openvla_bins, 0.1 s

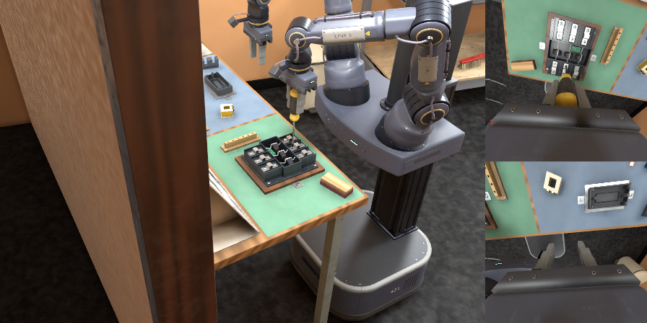R 49 -349 1796, 1 77 64, -48 -56 67, 45. L 149 -156 1513, 1 77 64, -60 -51 62, 29. Base. Camera 1915, 0 -77 -64

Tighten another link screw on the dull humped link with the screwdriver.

128 128 128 128 128 128 105 128 128 127 129 159 155 1 128 128 128
